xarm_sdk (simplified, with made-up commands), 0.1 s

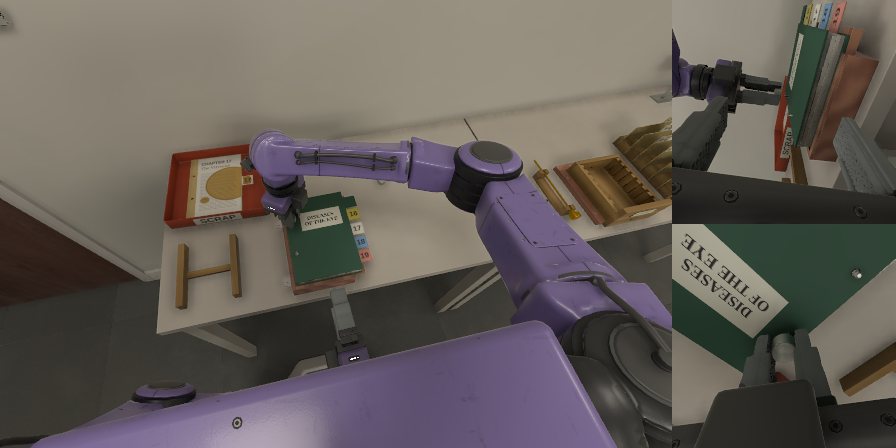R 485 14 92, 0 0 -100, -82 57 0, 21. L 261 -51 97, 100 2 -6, -6 0 -100, 94. Base. Head -12 60. Camera 115 -14 684, 48 -10 -87, -21 -98 0
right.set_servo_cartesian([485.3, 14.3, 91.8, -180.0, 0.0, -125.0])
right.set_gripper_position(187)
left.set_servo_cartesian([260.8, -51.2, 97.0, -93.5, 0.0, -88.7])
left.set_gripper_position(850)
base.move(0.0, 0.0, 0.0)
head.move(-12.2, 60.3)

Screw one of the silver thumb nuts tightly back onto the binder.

right.set_servo_cartesian([482.2, 14.0, 86.7, -180.0, 0.0, -125.0])
right.set_gripper_position(0)
left.set_servo_cartesian([260.7, -51.3, 97.2, -93.4, 0.0, -88.7])
